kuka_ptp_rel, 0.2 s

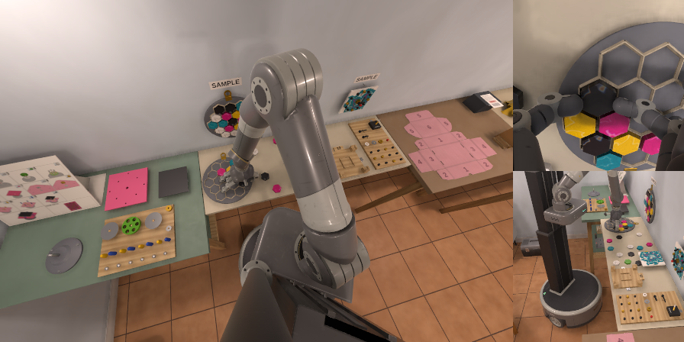R joints -45 43 9 123 -19 16 -60, 302 359 25, -3 5 -100, -54 84 6, 36, tips 0 -31 158, 30 111 167, 0 28 160, -30 112 167. Torso joints 830. Base. Head 19 64. Camera -2 177 877, 41 14 -90, 32 -95 0

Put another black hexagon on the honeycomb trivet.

PTP_REL {A1 0.15, A2 -0.52, A3 0.19, A4 0.21, A5 -0.04, A6 0.37, A7 -0.12}
GRIP(35.8)
SET_thumb({thumb_x 0.0, thumb_y -1.9, thumb_z 0.3})
SET_index({index_x 0.0, index_y -1.3, index_z -0.2})
SET_middle({middle_x 0.0, middle_y 3.4, middle_z 1.7})
